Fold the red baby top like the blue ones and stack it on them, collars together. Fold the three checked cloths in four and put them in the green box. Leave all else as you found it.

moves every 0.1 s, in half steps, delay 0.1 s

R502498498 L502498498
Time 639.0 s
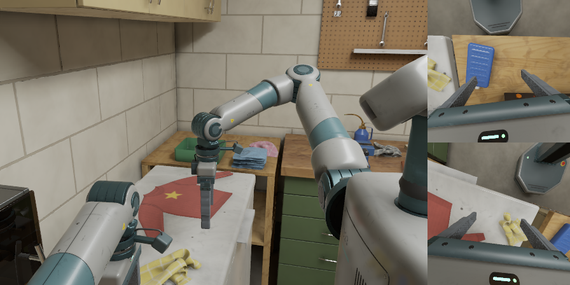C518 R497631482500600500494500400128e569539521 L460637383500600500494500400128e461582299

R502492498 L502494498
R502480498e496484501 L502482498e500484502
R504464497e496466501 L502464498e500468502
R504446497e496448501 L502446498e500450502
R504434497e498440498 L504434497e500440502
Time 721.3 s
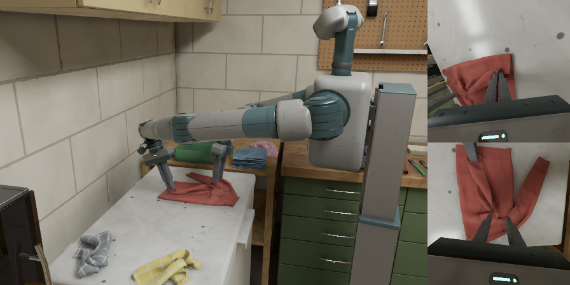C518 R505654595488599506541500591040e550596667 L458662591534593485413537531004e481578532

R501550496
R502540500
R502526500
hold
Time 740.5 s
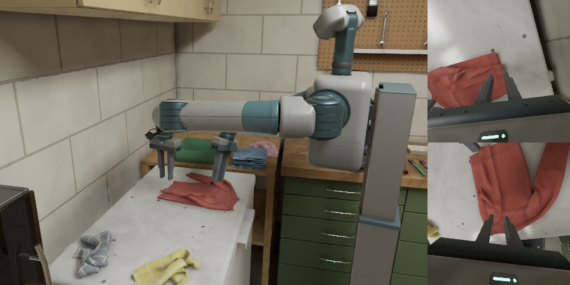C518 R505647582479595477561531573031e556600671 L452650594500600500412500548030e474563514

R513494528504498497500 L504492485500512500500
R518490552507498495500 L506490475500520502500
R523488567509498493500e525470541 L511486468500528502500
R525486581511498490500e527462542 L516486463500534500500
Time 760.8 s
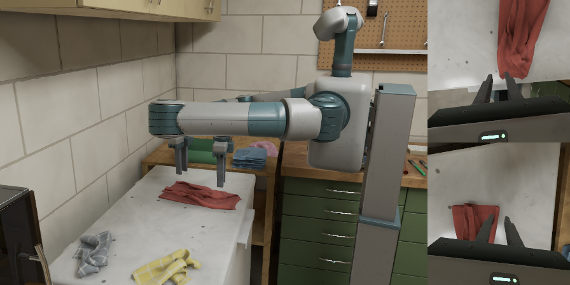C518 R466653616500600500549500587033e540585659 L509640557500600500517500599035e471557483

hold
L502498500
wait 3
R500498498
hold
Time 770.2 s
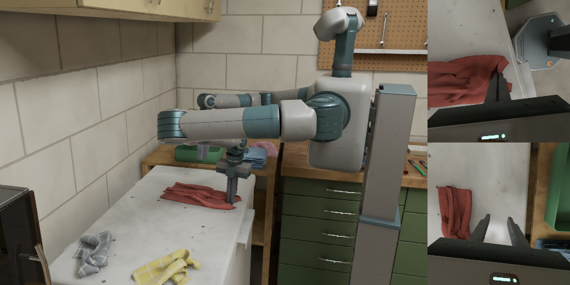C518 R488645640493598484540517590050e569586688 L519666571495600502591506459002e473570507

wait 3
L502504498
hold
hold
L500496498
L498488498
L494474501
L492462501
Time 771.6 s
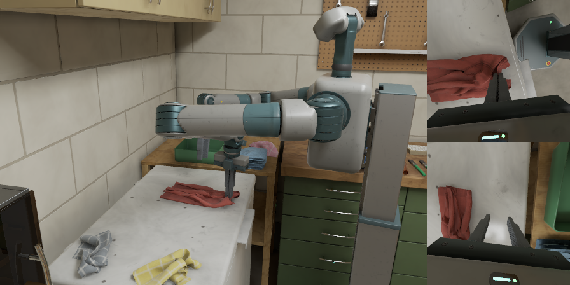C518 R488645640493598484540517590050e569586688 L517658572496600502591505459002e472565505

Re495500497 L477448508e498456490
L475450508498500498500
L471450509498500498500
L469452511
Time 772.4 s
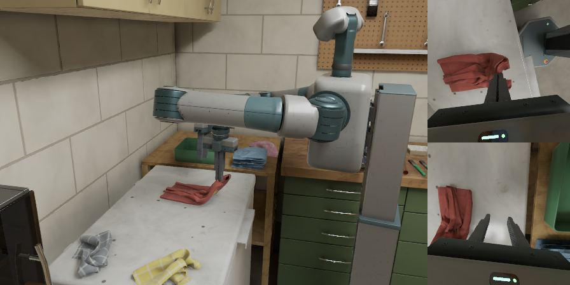C518 R488645640493598484540517590050e569585688 L506642576499600501591501459002e472552502

L460472514497500494500
L458476515497500492500
L456478515497500492500
L452480518496500490500
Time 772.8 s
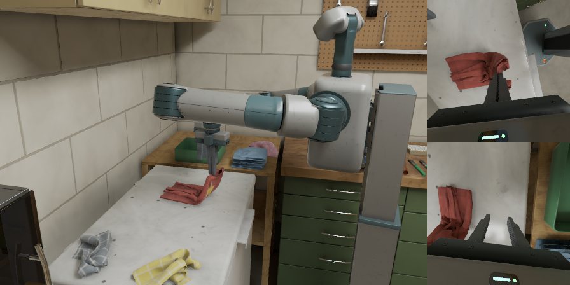C518 R488645640493598484540517590050e569585688 L499637578502600499591498459002e472550501

L450482518496500490500
L450486518496500490500e501504516
L450488518494500491500e501504522
L450492518494500491500e502508524
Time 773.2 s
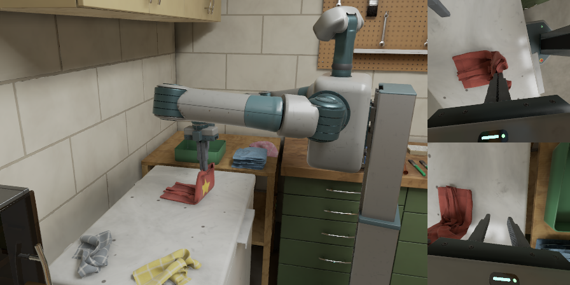C518 R488645640493598484540517590050e569585688 L491635582508600497591491460002e472550501

L450498518496500490500e502514526
L452502518496500490500
L452510518496500490500
L456516517496500490500
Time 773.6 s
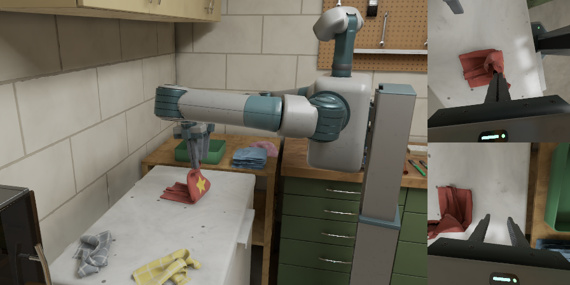C518 R488645640493598484540517590050e569585688 L482635585515599494590484460002e472551505

L458522517496500490500
L462522514497500492500
L469520509497500494500
L479518507497500496500
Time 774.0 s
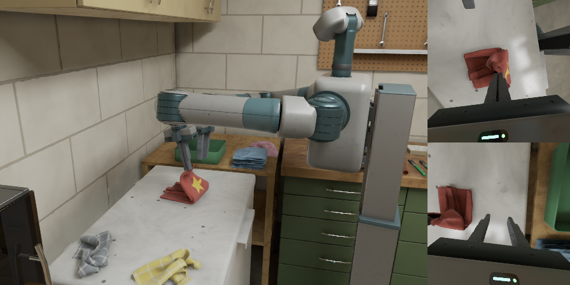C518 R488645640493598484540517590050e569585688 L475638588521597491589478460002e473555510

L488510502
hold
hold
hold
hold
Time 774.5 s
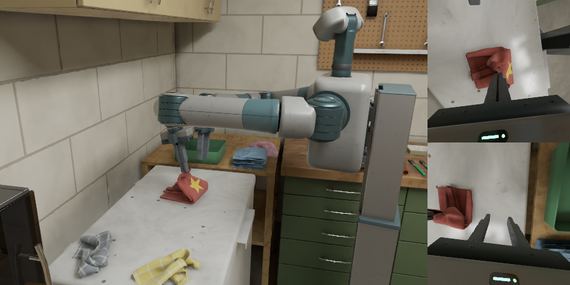C518 R488645640493598484540517590050e569585688 L473640589522597490589476461002e473558513

L496500501500500498500
L488502504499500496500
L481508507497500494500
L475512510497500494500
L469518511497500494500
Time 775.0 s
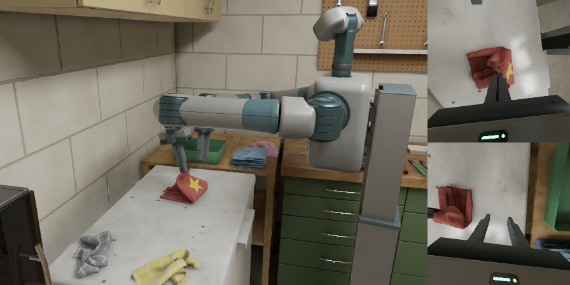C518 R488645640493598484540517590050e569585688 L471641590524597490588474461002e474559515

L467520511497500492500
L469524511497500492500
L471526511496500490500
L471528511497500492500
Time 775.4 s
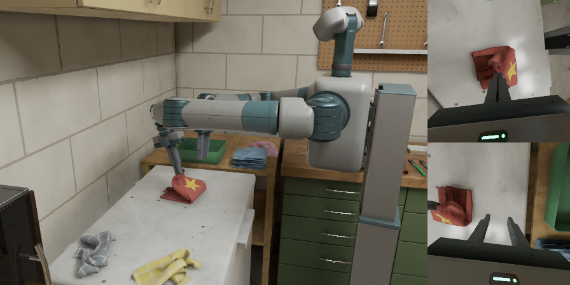C518 R488645640493598484540517590050e569585688 L465645592528595488587469462002e475563521

L473530508497500492500
L477532508497500494500
L479534505497500494500
L483534505497502494500
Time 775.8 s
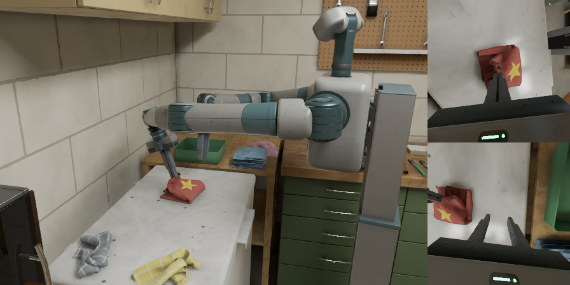C518 R488645640493598484540517590050e569585688 L460650594533593486585464462002e479569530

L484532502497500494500
L490528502497500496500
L494520501498500498500
L498512498
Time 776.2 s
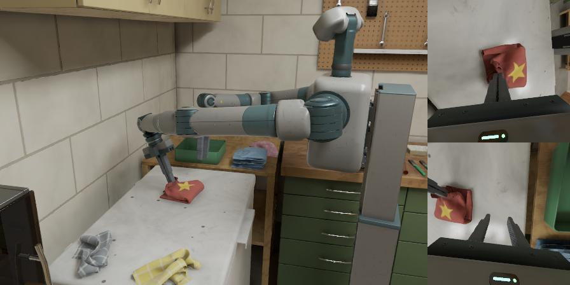C518 R488645640493598484540517590050e569585688 L457656595537592484584460463002e483575539

hold
hold
L503498495500500500500
hold
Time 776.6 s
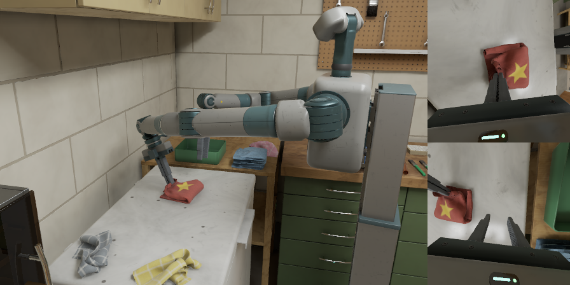C518 R488645640493598484540517590050e569585688 L456657596537591484584460463002e485576542

hold
hold
L511498490
L518500485
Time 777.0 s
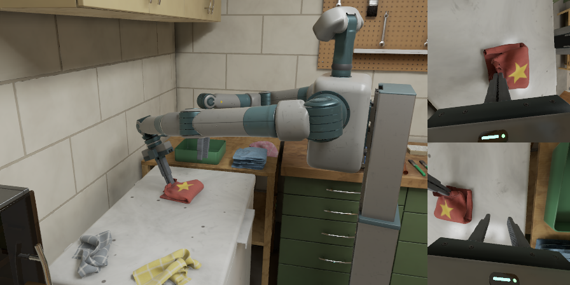C518 R488645640493598484540517590050e569585688 L456658596537591484584459463002e486576543

L520502483
L516502487500500500510
L511500490503500506507
L507498495506500511515
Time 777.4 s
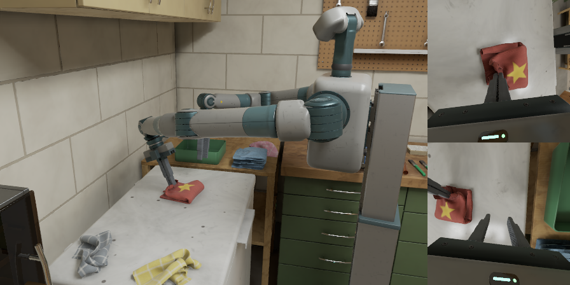C518 R488645640493598484540517590050e569585688 L459658594537592483584460463004e483576537

L503496495509500517500
L501494496509500519518
L500494498509500521500
L498494500509500521500
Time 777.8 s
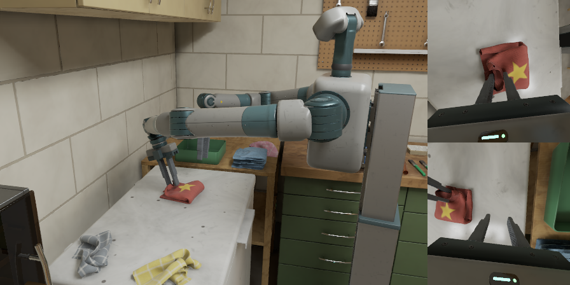C518 R488645640493598484540517590050e569585688 L459658594529595487587468461027e479573529

L491496506511500520500
L481494509511500520503
L471494511511500520500e494482491
L469490511509498521503
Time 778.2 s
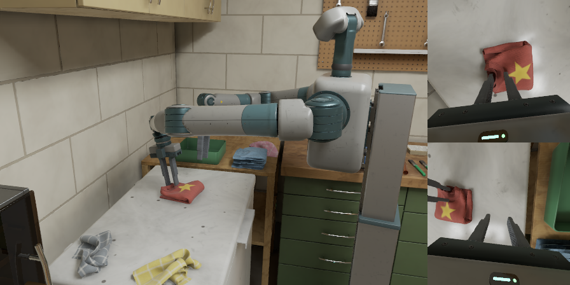C518 R488645640493598484540517590050e569585688 L457658595517598492590481460030e476569522

L473484506507490517500
L475474498506482515504
L480458487504474512500
L482448478504470510504
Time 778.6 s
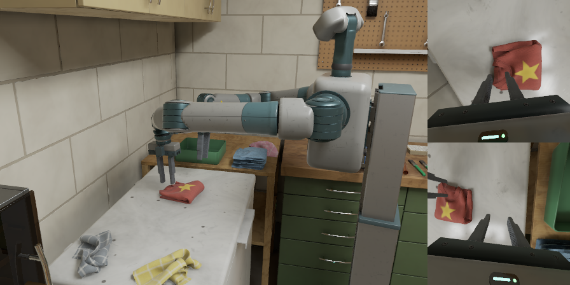C518 R488645640493598484540517590050e569585688 L452655596506600497593493463037e475565520

L485444472503466508500
L491454467503464506500
L494466464504462501500
L498478462506460497503
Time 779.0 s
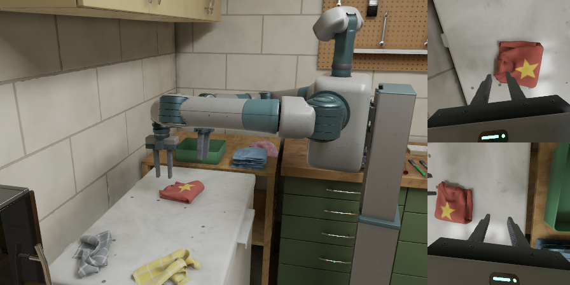C518 R488645640493598484540517590050e569585688 L449647592501600500598499482041e473558513

L499484458507458495500
L499486454507458493500
L500488447507456493500
L501490443507456493503
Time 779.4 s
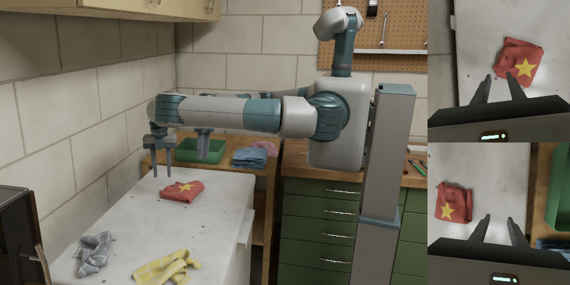C518 R488645640493598484540517590050e569585688 L449644586503600504600497506044e472556504

L503490441507456493500
L504492439507458493500
L506492434507458491500
L509494428507458491503
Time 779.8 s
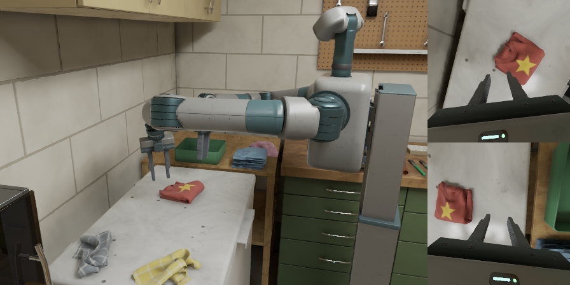C518 R488645640493598484540517590050e569585688 L449643576505599509595492531047e471556491

L511496425507458491500
L513496425507460493500e510496420
R502498500 L512498446503472495500e509496442
hold
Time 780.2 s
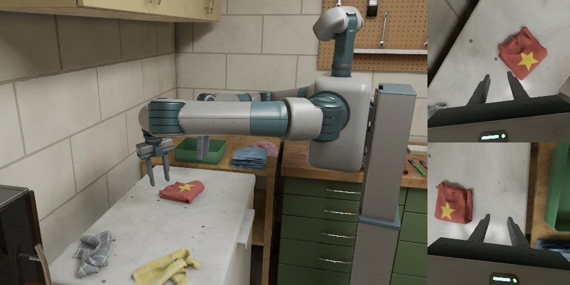C518 R488645640493598484540517590050e569585688 L450642564507599515584486552050e472555476

hold
hold
hold
hold
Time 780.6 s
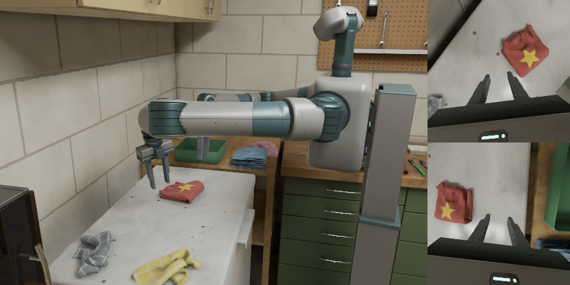C518 R488645640493598484540517590050e569585688 L451642561507599516580485558050e473555472

R507496493502496502500
R510494486505490505503
R517492477507484507500
R519492469512478510500
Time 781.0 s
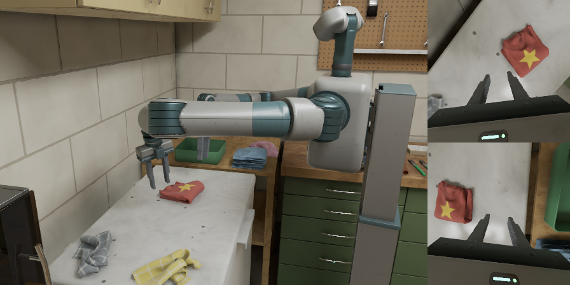C518 R488645639493599485538517591053e569585688 L451642561507599516580485557050e473555472

R522492462514472512500
R524492458516470514500
R523490456517468516500 L502498498
R523492454517468516504
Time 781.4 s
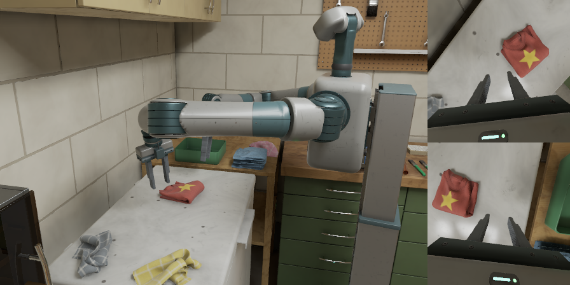C518 R492644634488599491523512597053e569585688 L451642561507599515580485557050e473555472

R521494454516466514500
R519494454516466514500
R517496455516466514500
R515496453517468516503
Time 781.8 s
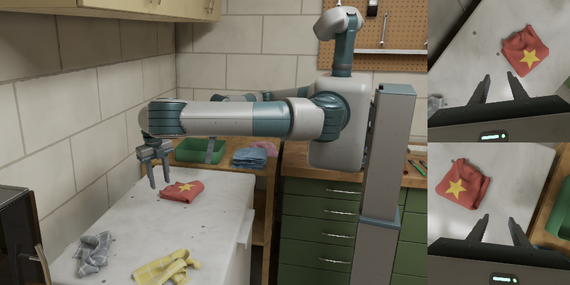C518 R495643626480598498504503600057e568584688 L451642561507599516580485557050e473555472

R513496453517468516500
R511496454516466514500
R507496454516466514500
R505498455516466514500
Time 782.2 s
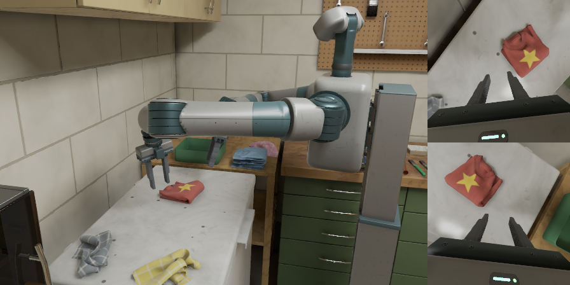C518 R497642618471596503485492598060e565584685 L451642561507599515580485557050e473555472

R503498455518468513500
R501500453520468511503
R498500450524470508500
R496500446525470506500
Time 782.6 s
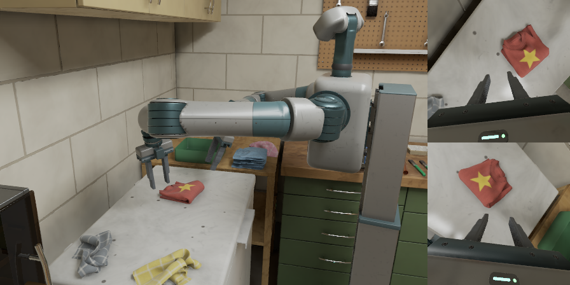C518 R497642611463593507467480592060e560585682 L451642561507599515580485557050e473555472

R493500444525470506500
R491502443525470506500
R491506441527472506500
R489506441527472506500e438486431
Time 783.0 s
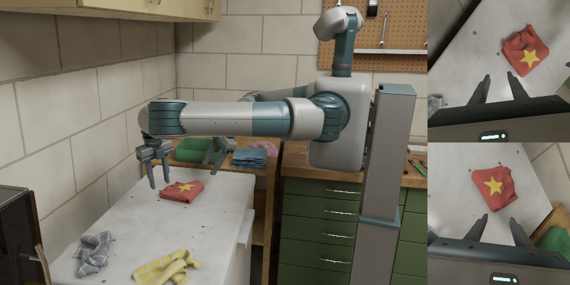C518 R496643602458590513452466581063e551584673 L450642560507599516580485557050e473555472

R487506441527472506500
R485508444525470506500
R486510448525470506500
R485510454525470506500
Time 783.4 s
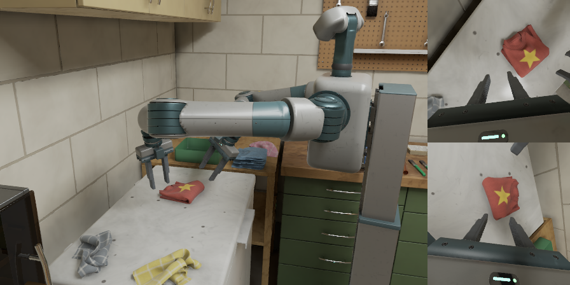C518 R493644592452586520441452565063e540582661 L450642560507599516580485557050e473555472

R484512462527470506500
R485512468527470506500
R482514476525472506500
R482516487523476504500
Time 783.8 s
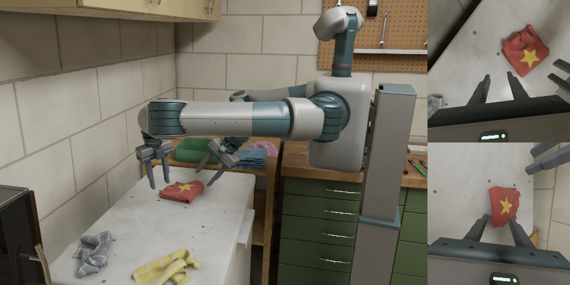C518 R490647584446580524433441545063e534580651 L450642560507599516580485557050e473555472

R476526500515484504500
R471536507
R466546515
R464550518500498500500
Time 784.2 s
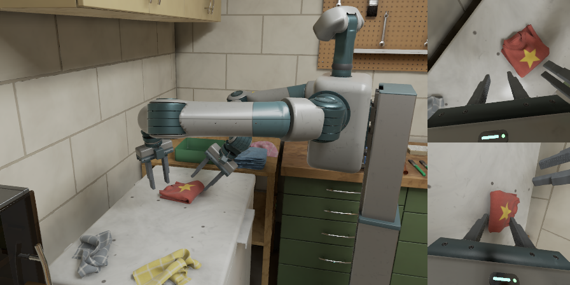C518 R486651583441576526430436531063e532580647 L451642560507599516580485557050e473555472

R469544519
R476534516
R487520510
hold
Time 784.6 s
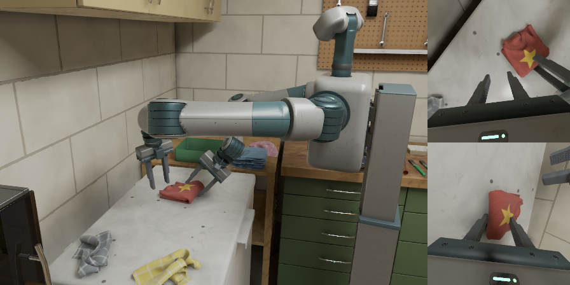C518 R480659586441577526430436531063e533583648 L450642560507599516580485557050e473555472

hold
hold
R502498502500500500492
R502500502500500500486
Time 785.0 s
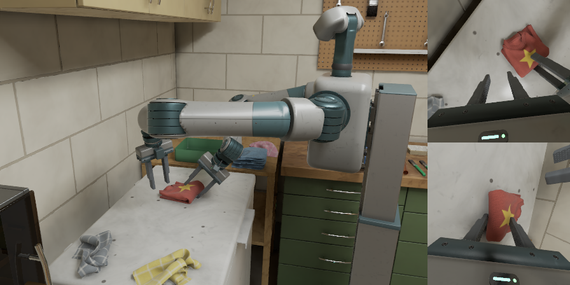C518 R479660587441577526430436531063e534584649 L451642560507599516580485557050e473555472

hold
R500500502500500500493
R500500502
R502500502498500500493
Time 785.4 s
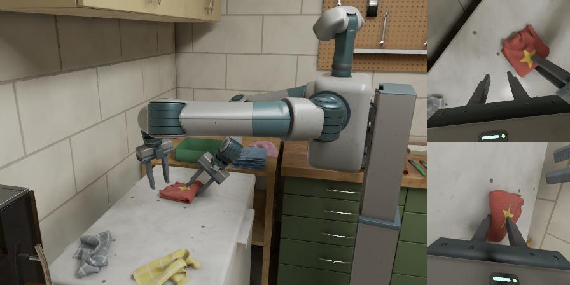C518 R479660587441577526430436531042e534584649 L450642560507599516580485557050e473555472

R502502502
R502502502500500500493
hold
R502502500
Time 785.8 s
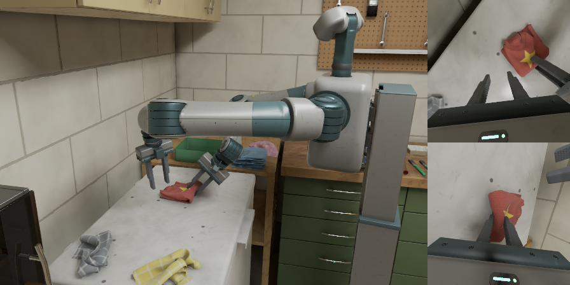C518 R479661587441577526430436531029e534585649 L451642560507599516580485557050e473555472

hold
R502500500500500502493
hold
R502500502
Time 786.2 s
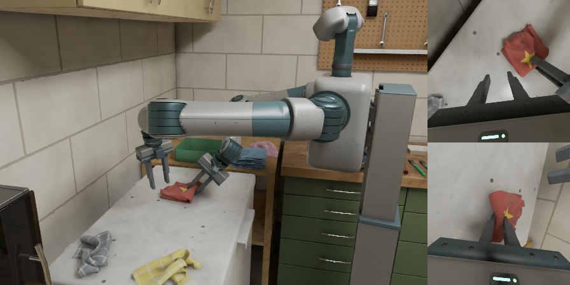C518 R478661587441577526430436531022e534585649 L450642560507599516580485557050e473555472

hold
R502500502498500500490
hold
R502498502500500500492
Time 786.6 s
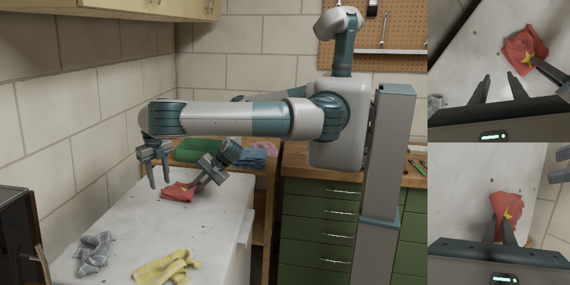C518 R478661587441576526430435531016e534585649 L450642560507599516580485557050e473555472

R502498502500500500492
R502498502500500500493
R502498502500500500493
R502498502500500500493
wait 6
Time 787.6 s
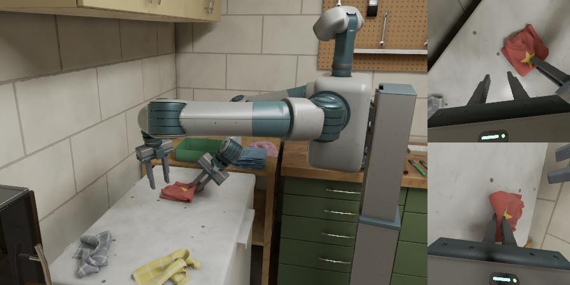C518 R478661587441577526430436531013e534585649 L451642560507599516580485557050e473555472

R502500502
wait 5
R500488502
R496476503
R490458504
R486446504
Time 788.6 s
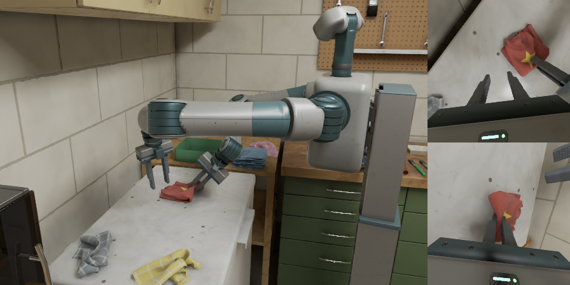C518 R478660587441577526430436531013e534584649 L450642560507599516580485557050e473555472

R485432506
R487426510e495448509
R492418511e496440511
R498416512
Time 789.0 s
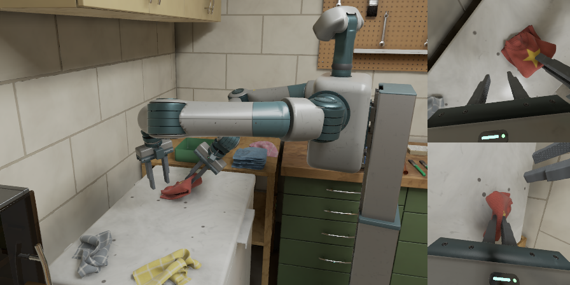C518 R475649588441577526430436531013e533577651 L450642560507599516580485557050e473555472

R502412514
R504410515500502500500
R505408519
R506412523
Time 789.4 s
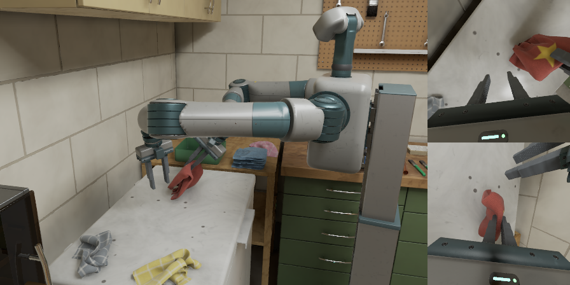C518 R475634590441577526430436531013e533567654 L450642560507599516580485557050e473555472

R504416526
R504426528
R505440530
R507452533500498500500
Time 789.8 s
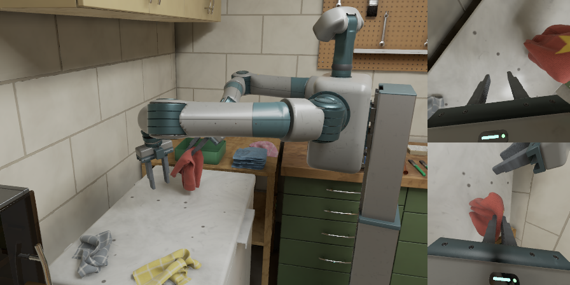C518 R475621595441577526430436532013e535558658 L450642560507599516580485557050e473555472

R514462538
R519466544500496500500
R526470551500496500500
R531472556
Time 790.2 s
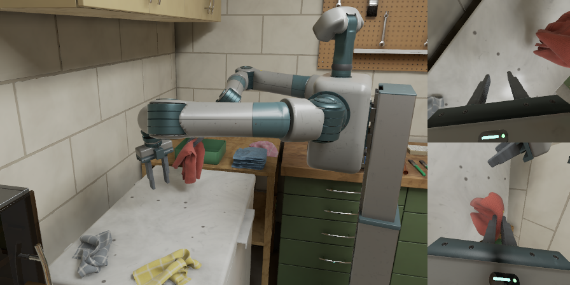C518 R477615601441577525429436530013e540553664 L450642560507599516580485557050e473555472

R536472563500496500500e554480562
R541474566500496500500e561480565
R548476571500496500500e570482570
R550480573502496500500
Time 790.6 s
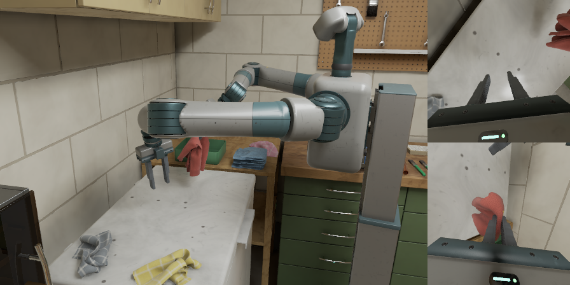C518 R483610611440577523429436529013e549550674 L450642560507599516580485557050e473555472

R552480575502496500500
R555482576500496500500
R557484578500496500500
R557486578500496500500
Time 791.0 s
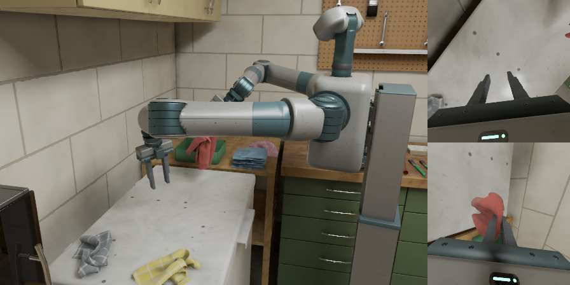C518 R492607624440577522428436527013e562548686 L451642561507599516580485557050e473555472

R555488576500496500500e603496561
R552490575500496500500
R550492573500496500500
R550494571
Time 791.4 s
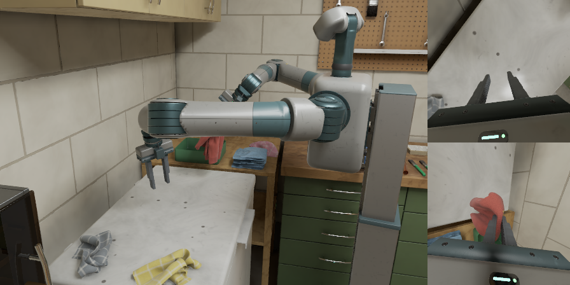C518 R500605637439577520428436525013e579547697 L451642561507599516580485557050e473555472

R547496569502496500500
R545498568
R545498566500496500500
R545498566e603512524
